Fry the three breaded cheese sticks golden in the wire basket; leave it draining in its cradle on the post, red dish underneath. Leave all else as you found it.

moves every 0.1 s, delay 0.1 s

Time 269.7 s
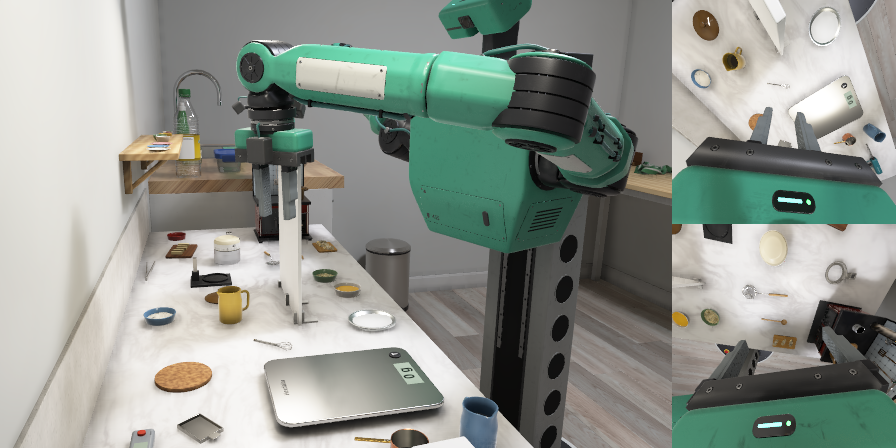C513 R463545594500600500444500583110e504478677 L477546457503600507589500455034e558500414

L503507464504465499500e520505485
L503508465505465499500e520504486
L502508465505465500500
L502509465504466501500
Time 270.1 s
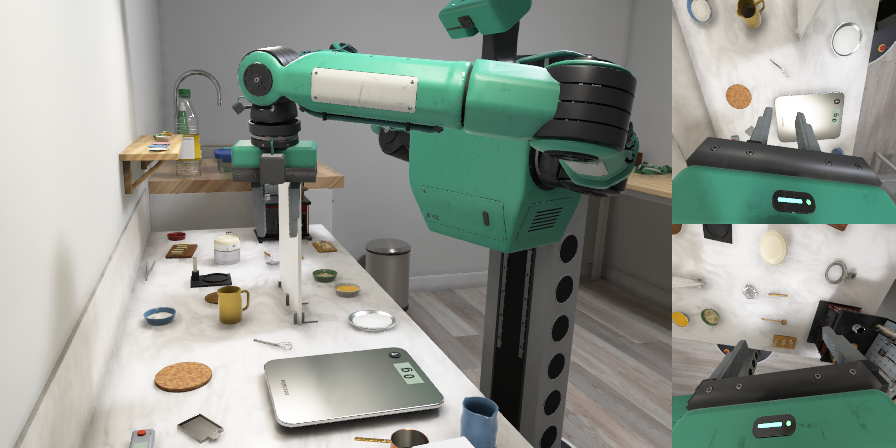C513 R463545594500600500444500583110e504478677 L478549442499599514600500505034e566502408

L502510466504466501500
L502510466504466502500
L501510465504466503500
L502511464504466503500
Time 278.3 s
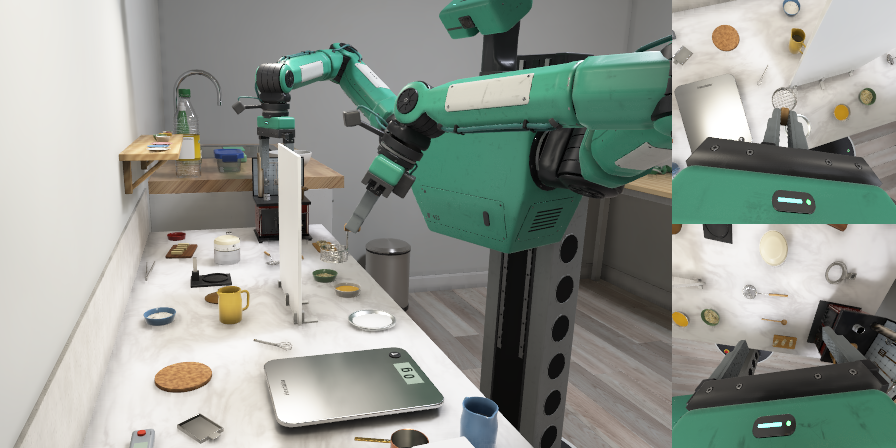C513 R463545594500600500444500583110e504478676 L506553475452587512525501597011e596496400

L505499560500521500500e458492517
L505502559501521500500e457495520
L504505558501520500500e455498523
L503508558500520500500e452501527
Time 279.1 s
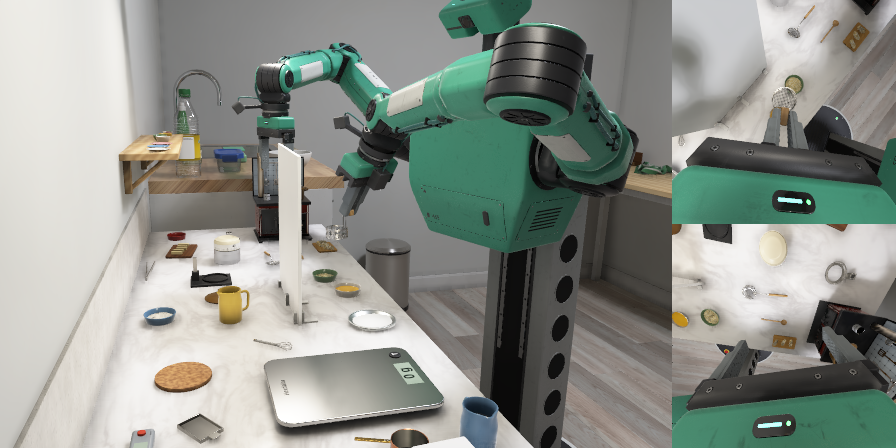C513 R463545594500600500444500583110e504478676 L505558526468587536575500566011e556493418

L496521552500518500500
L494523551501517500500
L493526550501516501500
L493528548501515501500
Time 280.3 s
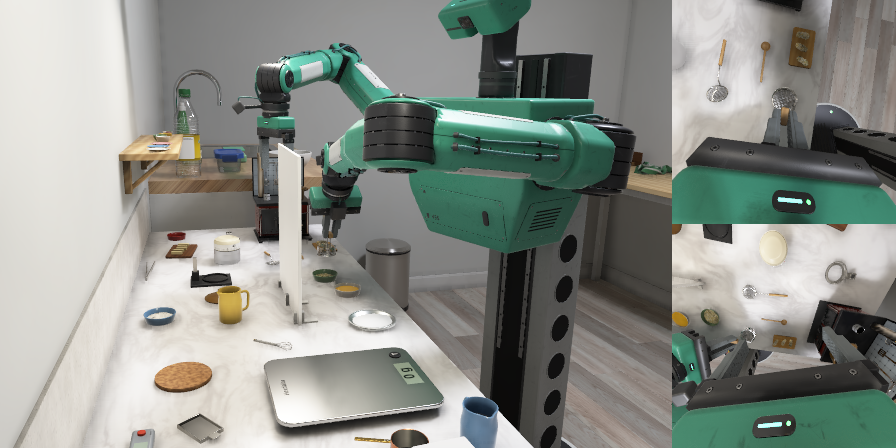C513 R463545594500600500444500583110e504478676 L496581569489587549597499523011e522513454

hold
hold
hold
L501499499
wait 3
L502500499
L502502499
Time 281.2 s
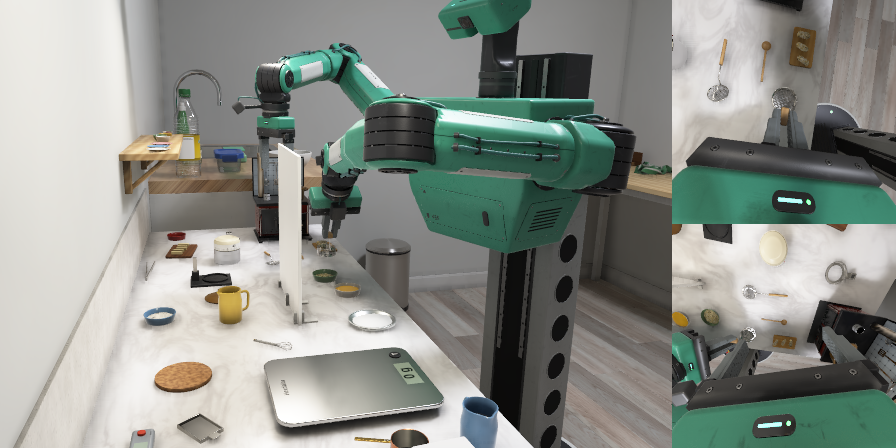C513 R463545594500600500444500583110e504478676 L496581569489587549597499523011e522513454

L501504500
L501505500
L501504500
L501504500
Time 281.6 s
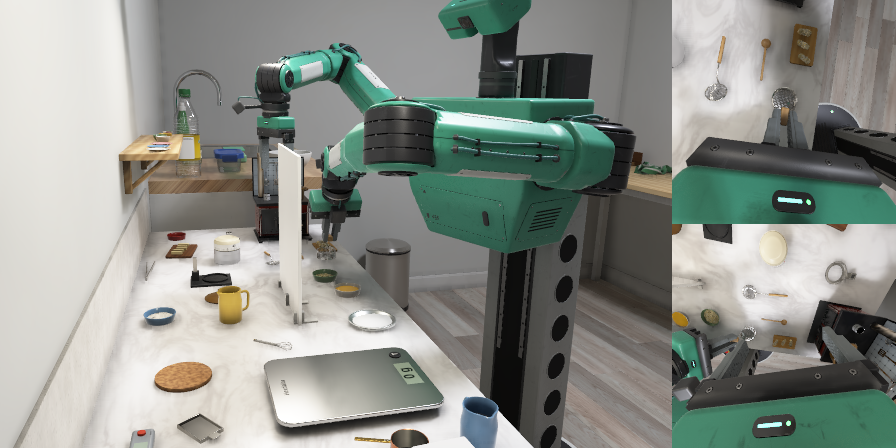C513 R463545594500600500444500583110e504478676 L496583569489587549597499523011e522514454

L501504500
L502504499
L501504499
L501504500
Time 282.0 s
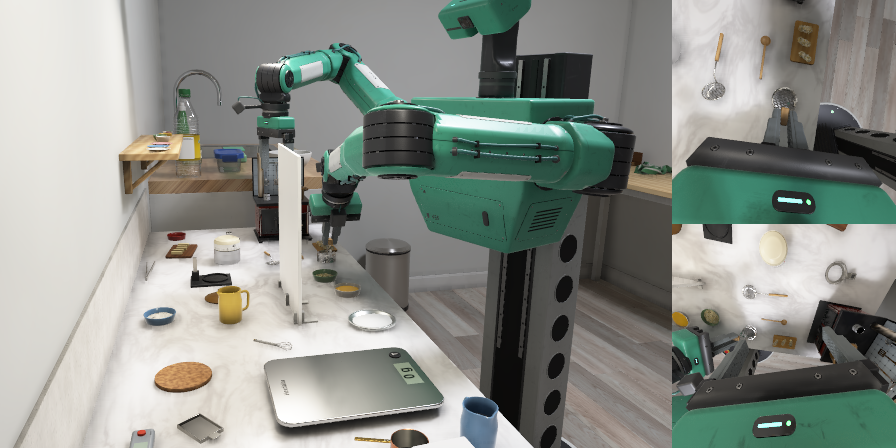C513 R463545594500600500444500583110e504478676 L496585569489587549597499523011e522515454

L501504500
L501505500
L501499500
hold
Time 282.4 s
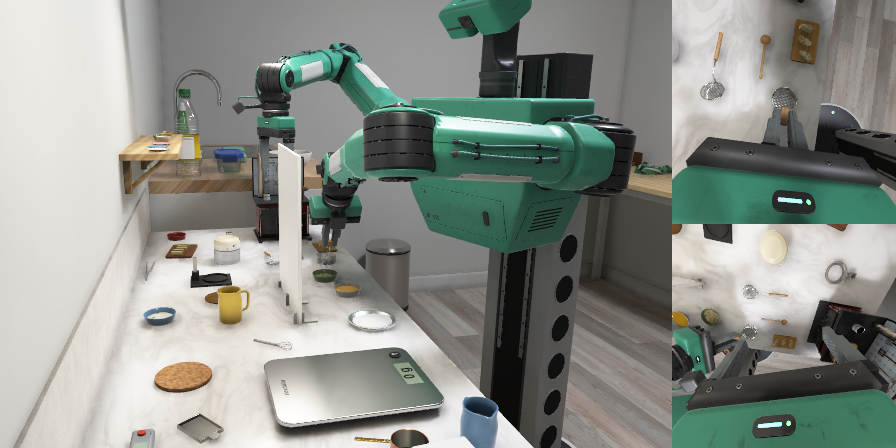C513 R463545594500600500444500583110e504478676 L496586569489586549597500523011e522516454

L501499500
hold
hold
hold
L501499499500500500519
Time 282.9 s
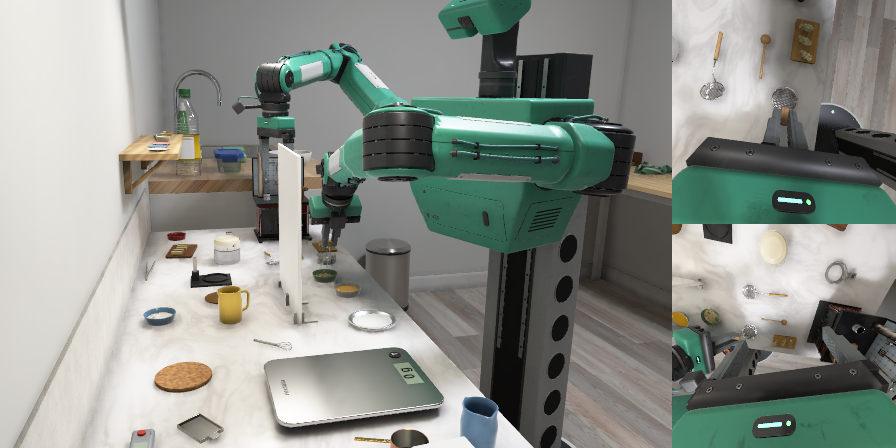C513 R463545594500600500444500583110e504478676 L496586569489587549597499523011e522516454

hold
hold
L502499500
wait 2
R499498505500501501500 L502493496500500501500
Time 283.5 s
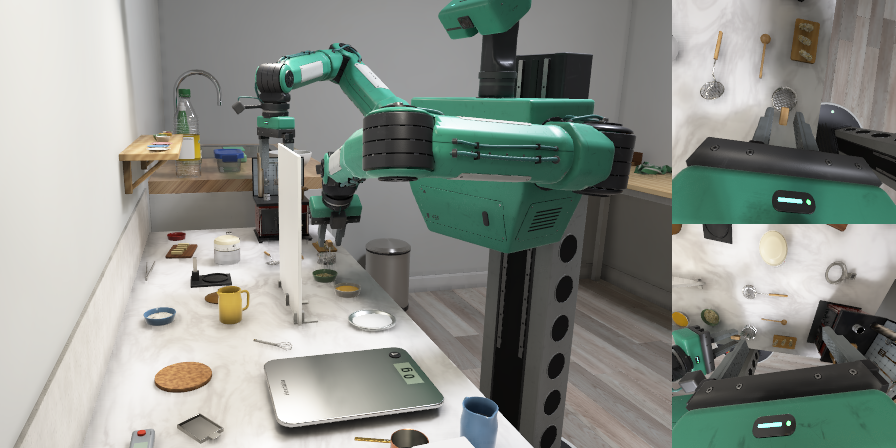C513 R463545594500600500444500583110e504478676 L496586569489587549597499523030e522516454

R497496511499503502500 L503486492
R494494519498505503500 L504479487
R491493525498506503500 L505475482
R490492528499507503500 L510475472498499500500
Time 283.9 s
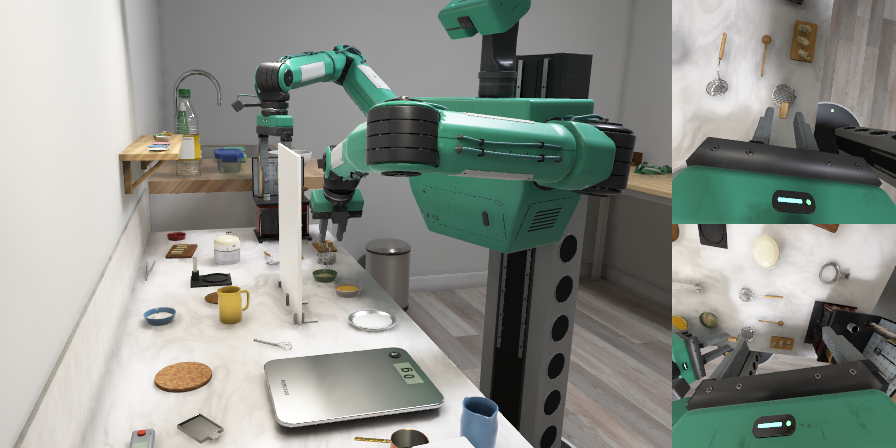C513 R461544598498600498447500585110e508480679 L497581566488587549597500523030e524513451

R490492526499507504500 L513477461496498499500
R493494520499505503500 L516480454496497499500
R496496514500503502500 L518484451495496499500e527482463
R498497507 L518489449495496499500e530483464
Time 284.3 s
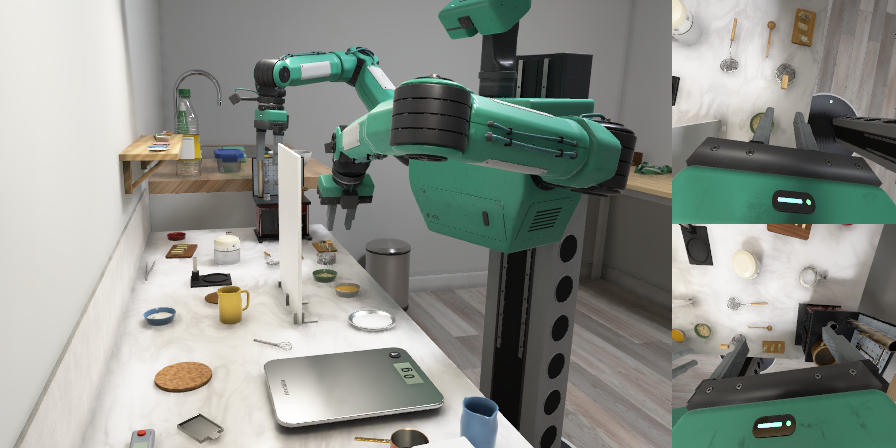C513 R456541609493600496455501589110e518480683 L502571551488589545597500526030e532506438

L518492448495497498500
L518493448495497498500
L518493448494497498500
R502499500 L519494448494497499500
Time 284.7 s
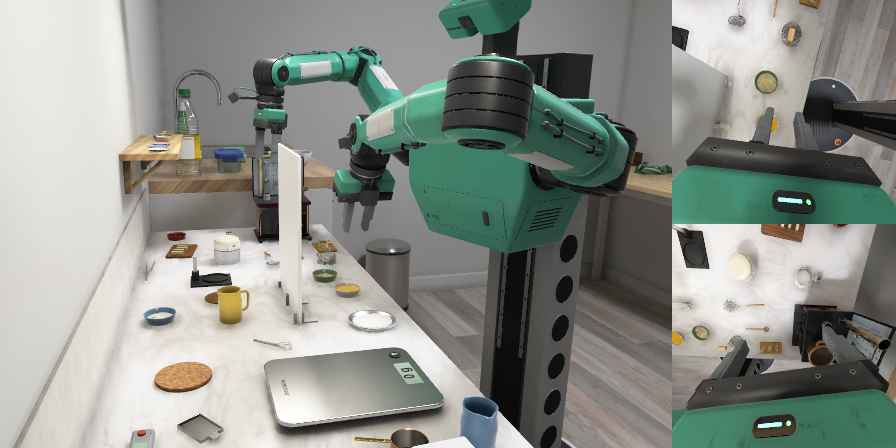C513 R455541611493600496456500590110e519480683 L510567530487592538595500531030e547501423

L519494448495496498500e543493469
L518494448495496498500
L518494449495497498500
L517495453495497498500
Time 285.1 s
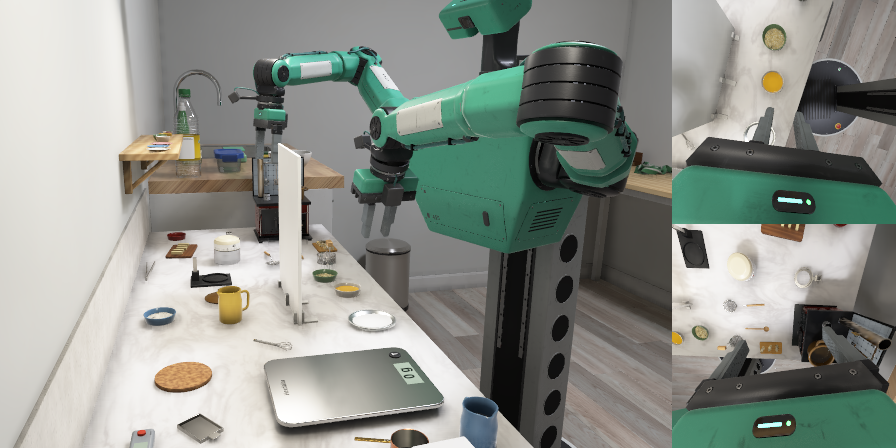C513 R455541611492600496456500590110e519480683 L519565509488594531593500536030e566498410

L514496458496497499500
L511497469497498499500e530499488
L507498480497499499500
L504498490
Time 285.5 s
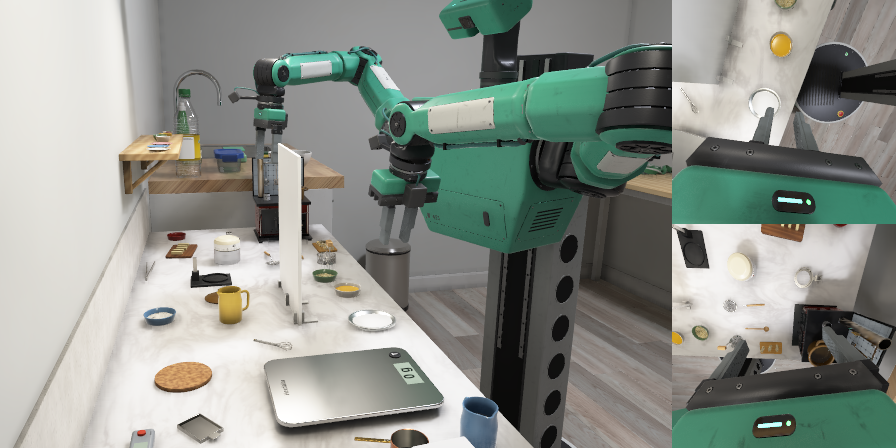C513 R455541610492600496456500590110e519480683 L526563492489596525592501540030e584499402

hold
hold
hold
hold
hold
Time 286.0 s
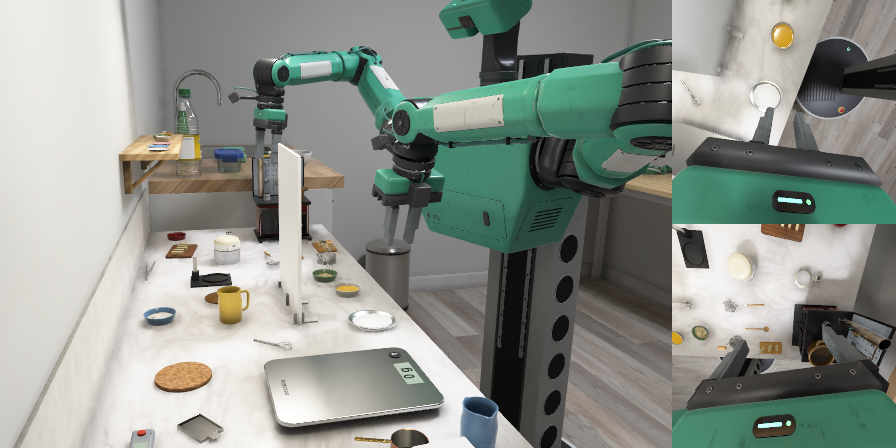C513 R455541611492600496456500590110e519480683 L527563489489597523592501540030e586498401

R503498499
hold
hold
hold
B501503498
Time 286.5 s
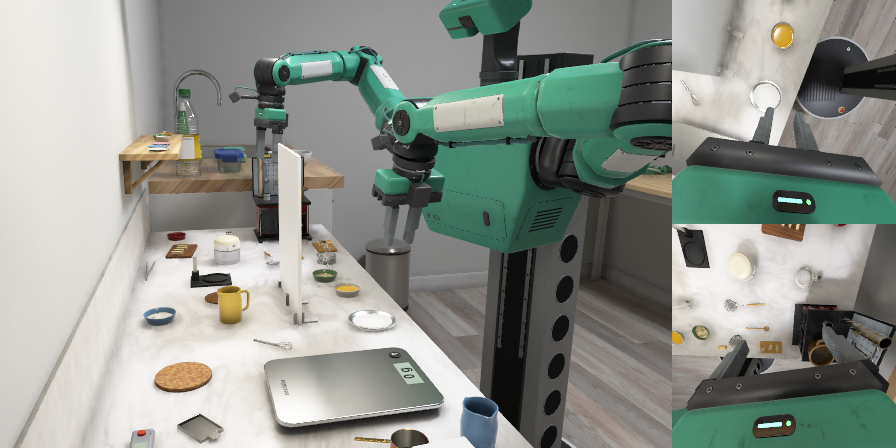C513 R455541610492600496456500590110e519480683 L526563489489597523592501540030e586498401

B503510494
B507521488
B511532481
B514543475
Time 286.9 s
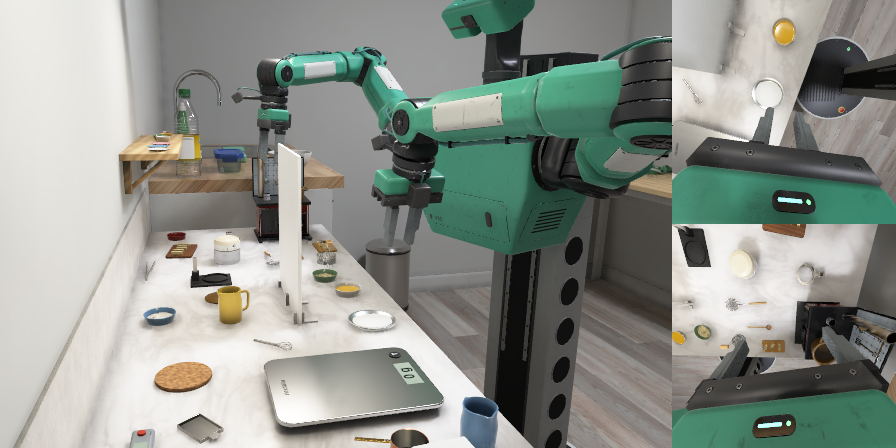C513 R458541609492600496459500591110e522480680 L526563486490597523593501538030e585498397

B517551470
B519557466
B521561463
B521563463
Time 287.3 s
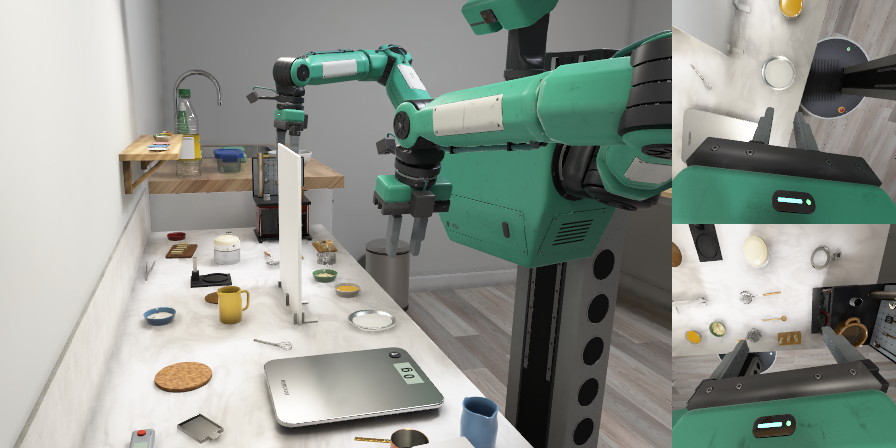C513 R470541597492600497467500594110e539480665 L526563469492597524596501529030e577498377

B522564462
B521562463
B520558466
B517551470
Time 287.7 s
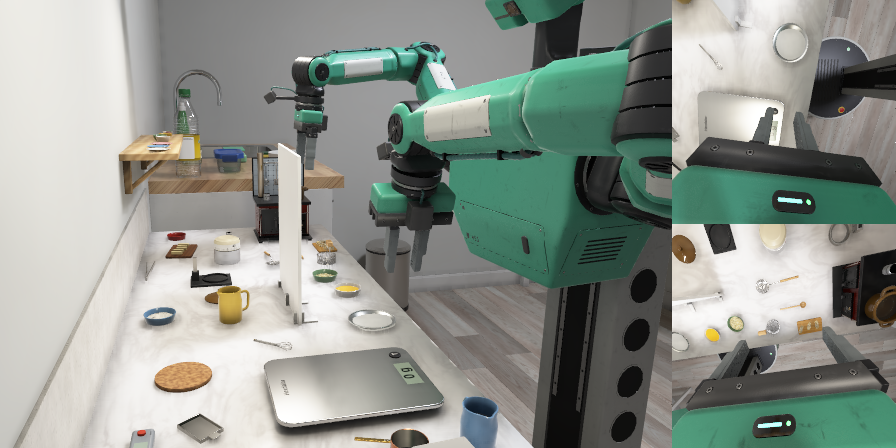C513 R482541583492600498478500597110e558480643 L524563449495597525598501518030e563498353

B515543474
B511534479
B507523486
B504512493
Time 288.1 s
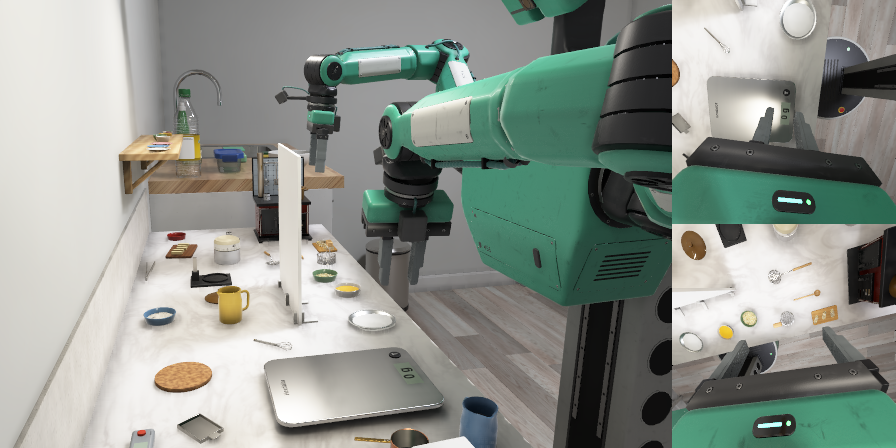C513 R488541573492600499485500599110e570480626 L521563436497597526599501511030e552498336

L501499502
hold
hold
hold
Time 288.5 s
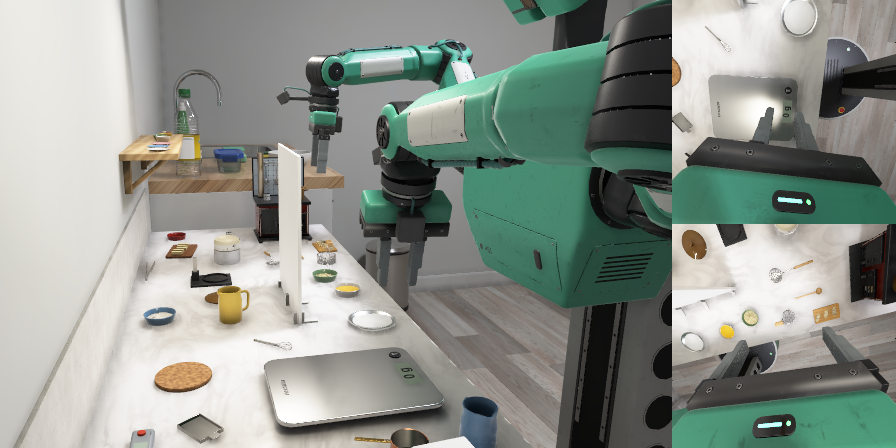C513 R489541573492600499485500599110e572480623 L520563436497597525599501510030e551498334

hold
hold
R500499501
R496498505499501502500e499506503
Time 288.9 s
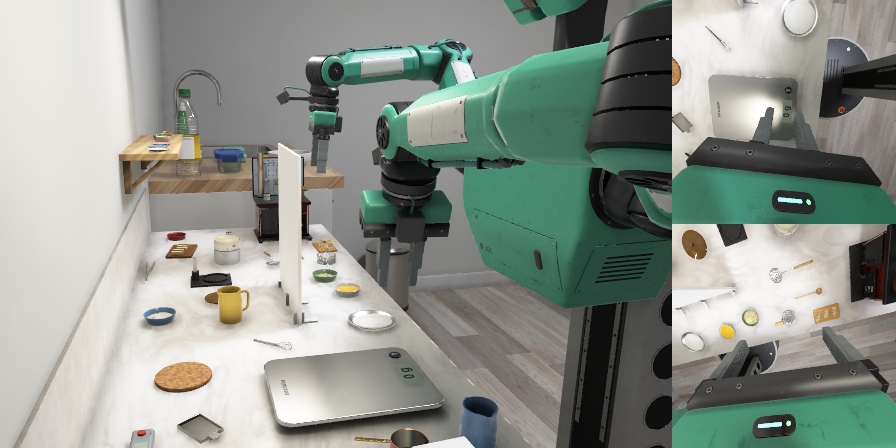C513 R489541573492600499485500599110e572480623 L520563436497597526599501510030e550498334

R491498509499502503500e499511506
R487497514498503504500e498517508
R483497519497504505500e497523510
R479497523497505506500e495528512
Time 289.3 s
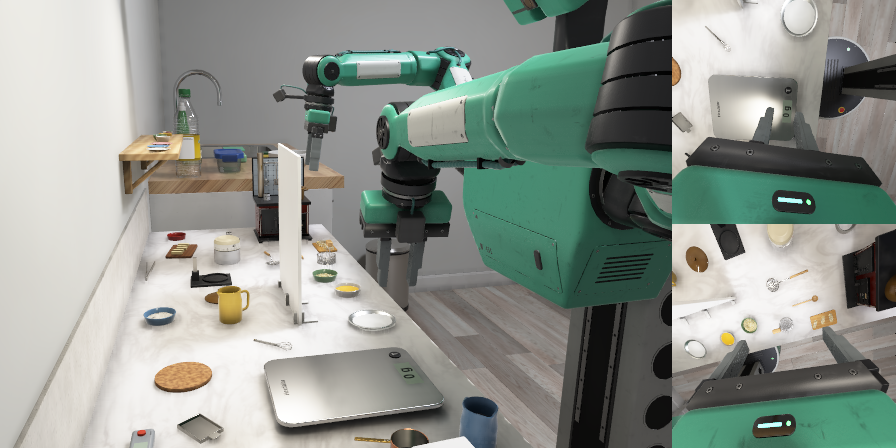C513 R484540577487599496489502599110e571484625 L520563436497597526599501510030e551498334

R475499526497505507500e492531512
R471501528497505507500e488534512
R468502530497506507500e484536511
R467503530498506506500e481538510
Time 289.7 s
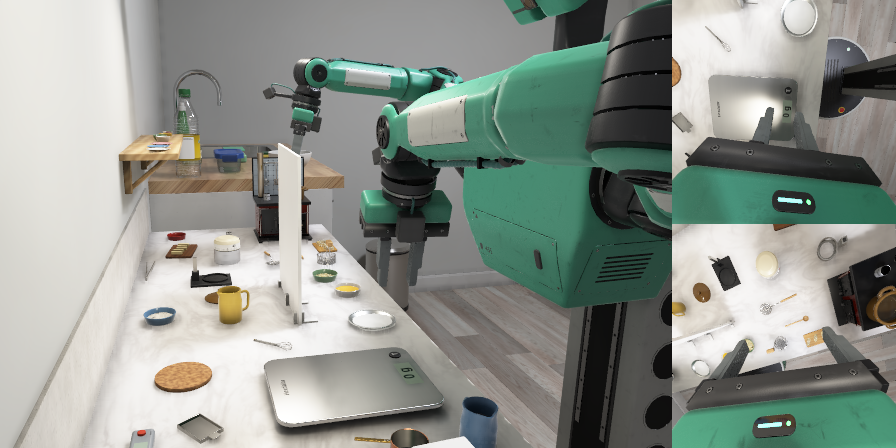C513 R472540588478597492496508600110e569497630 L520563436497597526599501510030e551498334

R465505529499506506500e475536507
R462506528499505506500e472535505
R461506525500505505500e467531502
R461505522501505504500e466528500
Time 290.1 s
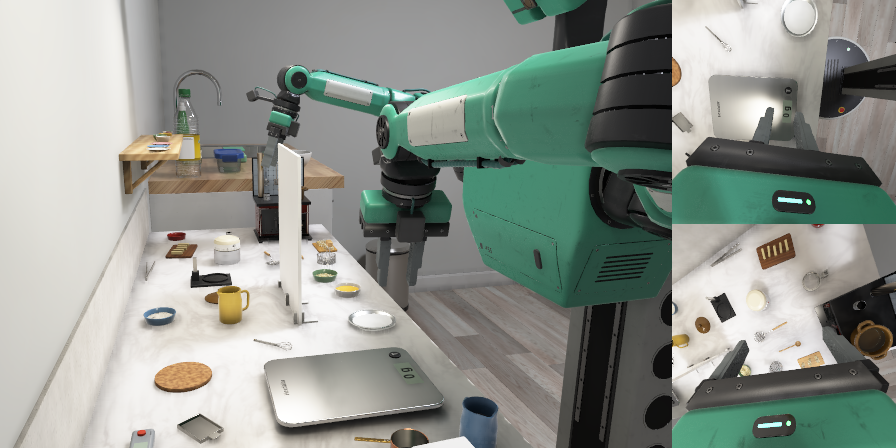C513 R455543600469595490503511599110e559512633 L520563436497597526599501510030e551498334

R461504518502504503500e463525498
R462501515503504503500e463517495
R464498512504504502500e464511493
R466496510504503502500
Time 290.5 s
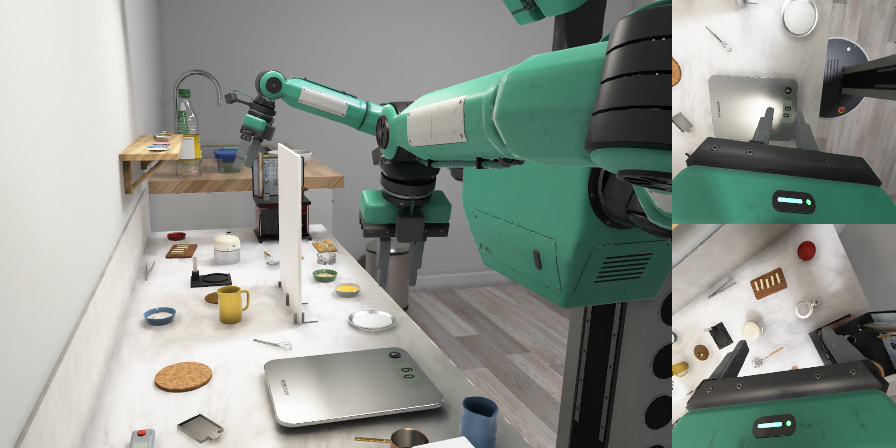C513 R438544607465594494509510599110e545522631 L520563436497597525599501510030e551498334

R469493508504503502500
R473491506505503502500e471501491 Le499501501
R478490504505502501500e476497490
R482488504505502501500e479496491
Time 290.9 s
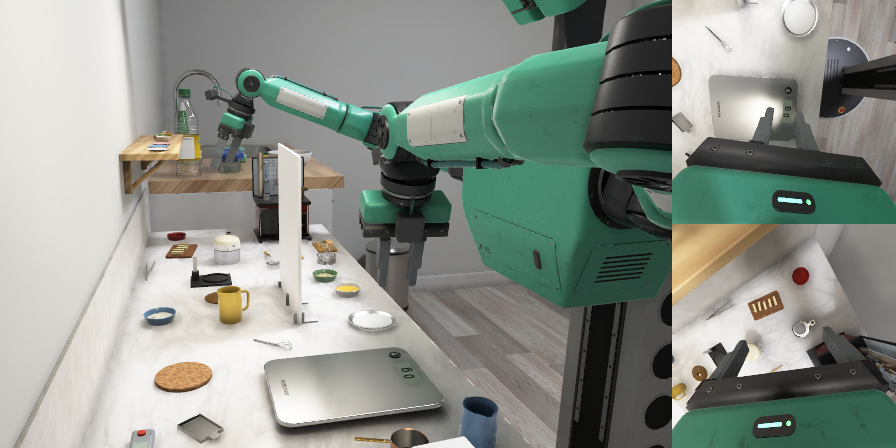C513 R425542610464593500513505599110e532525627 L520563436497597525599501510030e551498334

R486491502504501501500e484495492
R491494501503501501500
R496495501
hold
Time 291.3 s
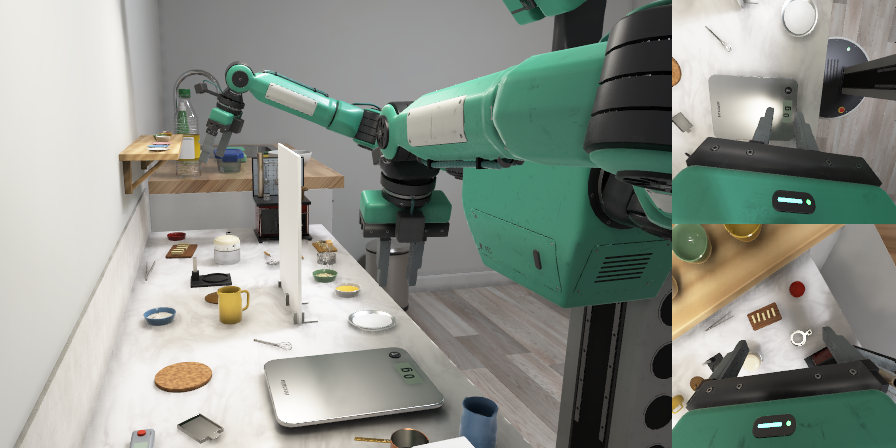C513 R419540611463593506515500599110e525523624 L520563436497597525599501510030e551498334

hold
R501500500
R499505502500501501500
R496513504500503502460
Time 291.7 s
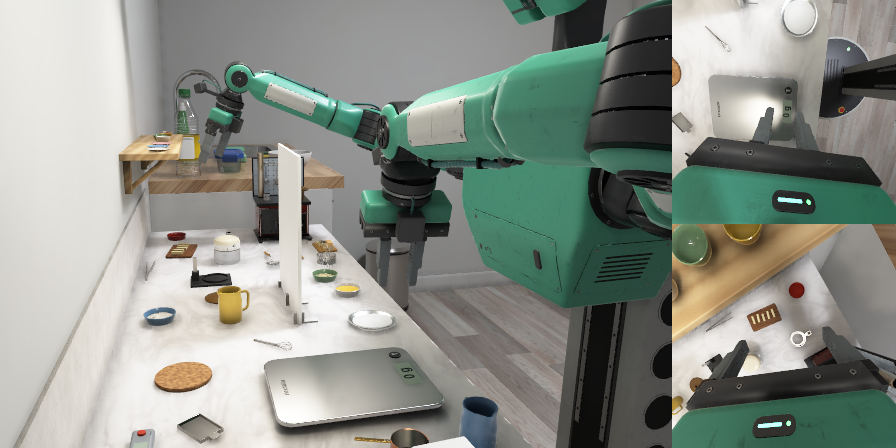C513 R419540611462592506515500599110e525523624 L520563436497597525599501510030e551498334

R492525508501505503460
R489534512501507503468
R484540515501508504500
R481542516501508505500
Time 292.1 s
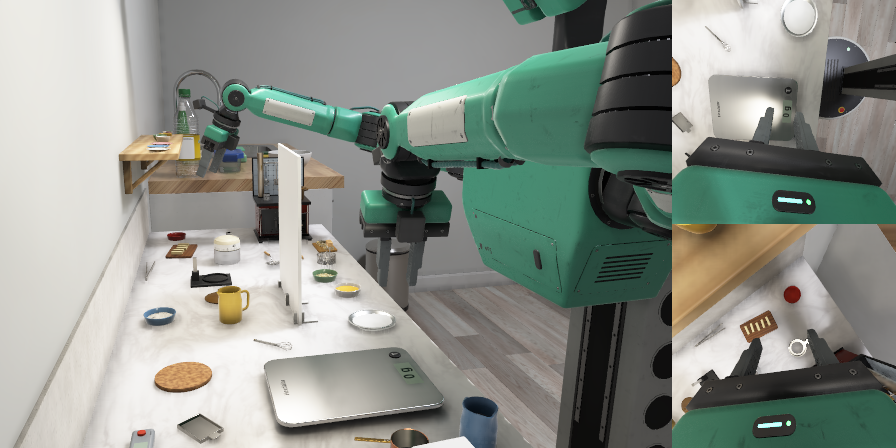C513 R414552615460591510523500597068e526524624 L520563436497597525599501510030e551498334

R478544517502507506500
R476543517502507505500
R474541516502507504500
R472539515501507503500
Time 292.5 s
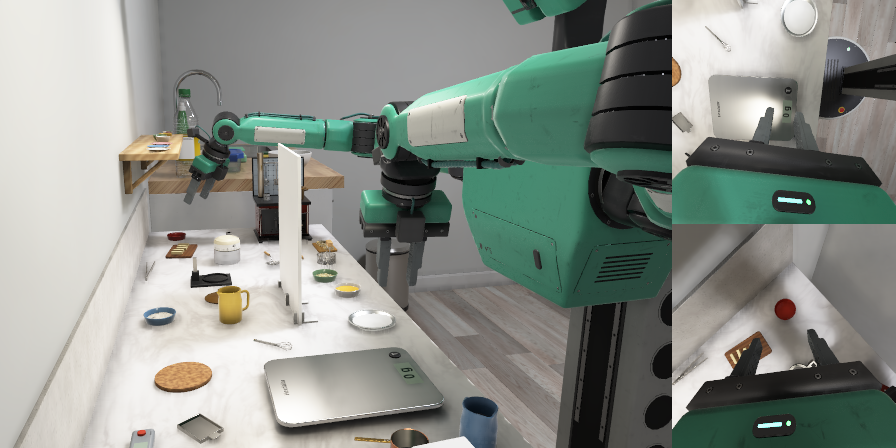C513 R404571622455588516534500594068e522527622 L520563436497597525599501510030e551498334

R473535514501507502500e471508483
R476530511501506501500
R482520508501504501500
R489513505501503501500
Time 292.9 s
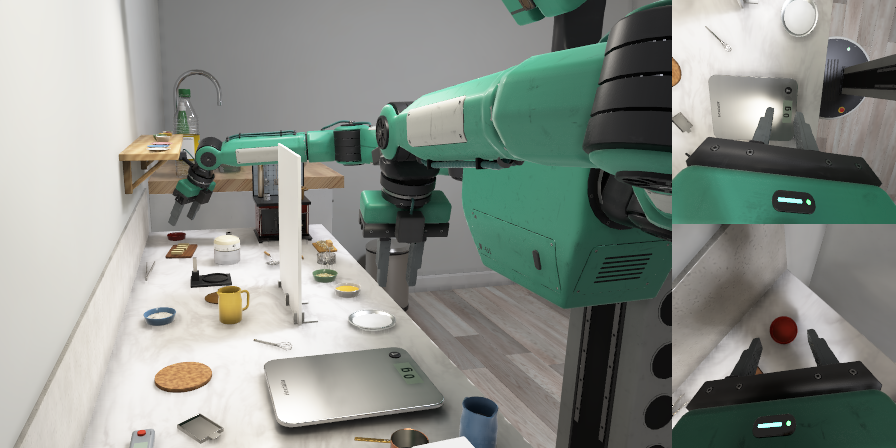C513 R392586627455587521542500591068e511531615 L520563436497597525599501510030e551498334

R495505502
hold
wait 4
R501497500
hold
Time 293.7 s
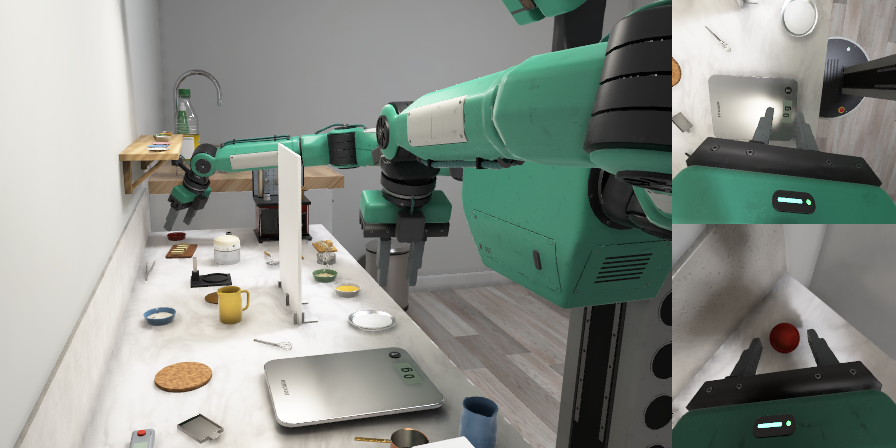C513 R390589628455586522544500590068e507533612 L520563436497597525599501510030e551498334

hold
hold
R500503499500500500493
R500508500
R498511501
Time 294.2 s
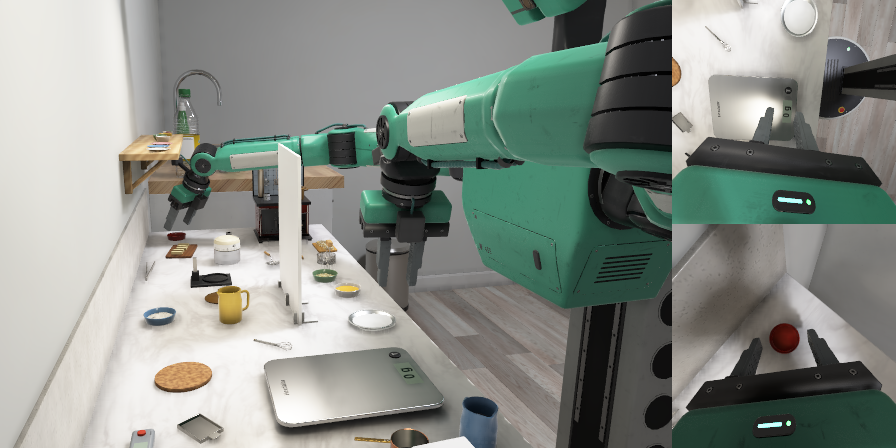C513 R390589628455586522544500590066e507533612 L520563436497597525599501510030e551498334

R497510502
R497508501
R498505501
R499502500
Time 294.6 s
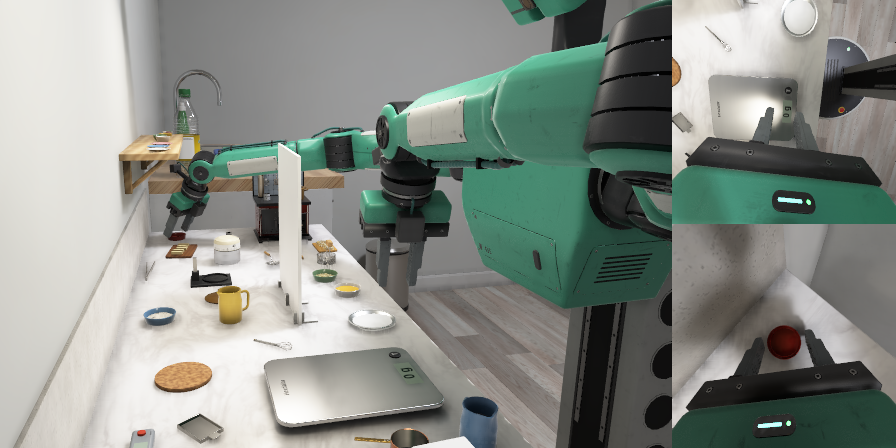C513 R388594629455587522544500590061e505535610 L520563436497597525599501510030e551498334

hold
hold
R501498499500500500497
hold
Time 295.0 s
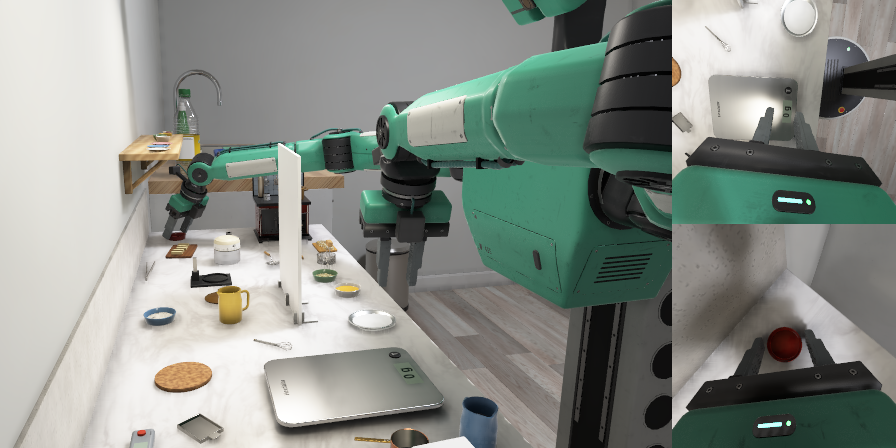C513 R387595629455587522544500590061e504535610 L520563436497597525599501510030e551498334

R501498499500500500497
hold
R501498500500500500497
hold
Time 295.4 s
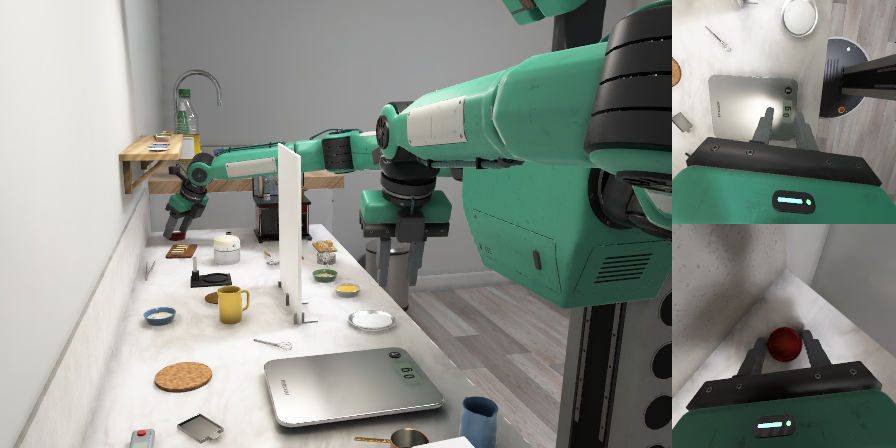C513 R387595629455587522544500590052e504535609 L520563436497597525599501510030e551498334

R501498499500500500497
hold
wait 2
R505492497
R509484494
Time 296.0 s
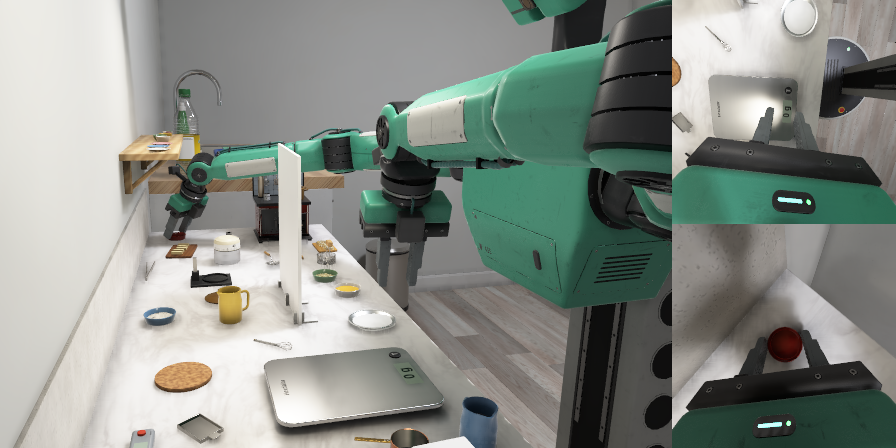C513 R387595629455587522544500590051e504535609 L520563436497597525599501510030e551498334

R514475488500497501500
R519471480500493500500
R523470469499488500500
R524473459499483500500
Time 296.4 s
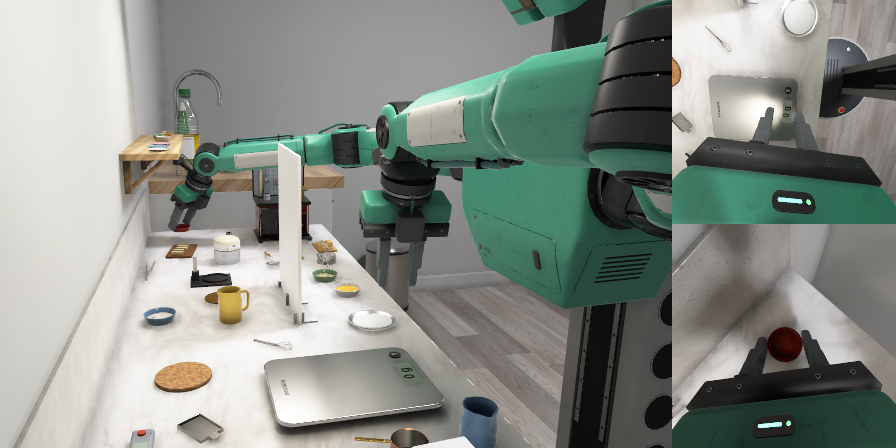C513 R393586625454586520540500592051e511532615 L520563436497597525599501510030e551498334

R524477453499480500500
R523482450500479499500
R522488447500478499500
R521492446499479500500
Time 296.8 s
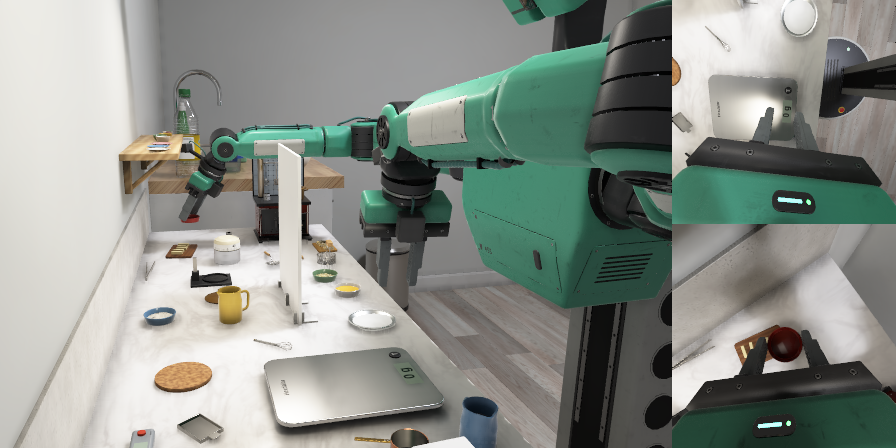C513 R403577607450586507514500599051e522529622 L520563436497597525599501510030e551498334

R521494445499479500500
R522494445499479500500
R522494444499479500500
R522494445499479500500e500497501
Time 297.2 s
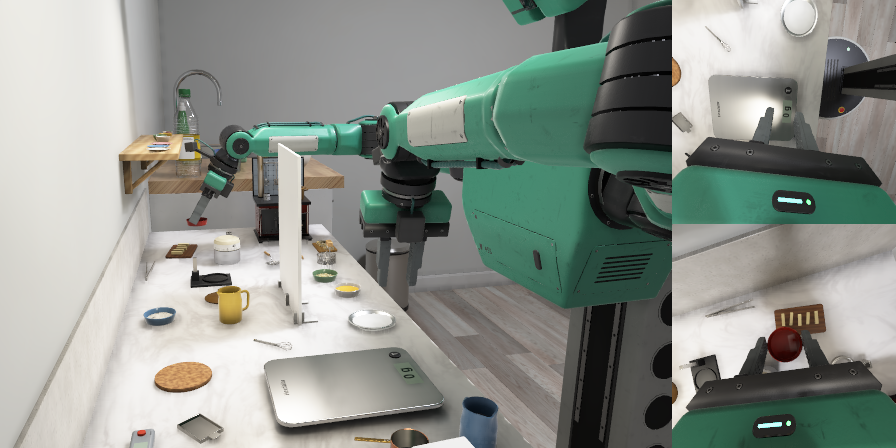C513 R413574585450586492484500599051e527528624 L520563436497597525599501510030e551498334

R521496445499479500500e496497500
R522499444499478500500
R522505446500478500500
R521509449500479500500
